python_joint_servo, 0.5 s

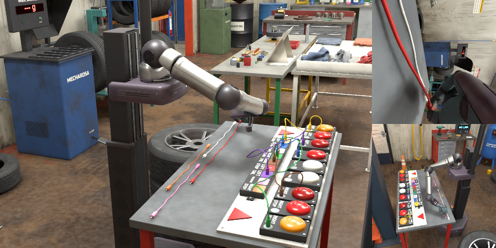R joints 6 114 71 79 142 -52 25, 296 435 32, -10 76 -64, -99 -1 14, 0, tips 11 35 124, 16 56 126, 7 44 69, -10 40 60, -21 40 55. Torso joints 878. Base. Camera 877 -1640 764, -37 87 -33, 92 38 -2
arm.servo_j([0.110, 1.997, 1.247, 1.379, 2.477, -0.911, 0.432])
arm.gripper.move(0.000)
arm.move_thumb(0.011, 0.035, 0.124)
arm.move_index(0.016, 0.056, 0.126)
arm.move_middle(0.007, 0.044, 0.069)
arm.move_ring(-0.010, 0.040, 0.060)
arm.move_little(-0.021, 0.040, 0.055)
torso.move(0.878)
base.move(0.000, 0.000, 0.000)

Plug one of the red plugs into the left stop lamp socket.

arm.servo_j([0.115, 1.990, 1.252, 1.391, 2.472, -0.911, 0.446])
arm.move_thumb(0.016, 0.048, 0.121)
arm.move_index(0.018, 0.045, 0.122)
arm.move_middle(0.007, 0.045, 0.062)
arm.move_ring(-0.011, 0.042, 0.056)
arm.move_little(-0.021, 0.041, 0.052)
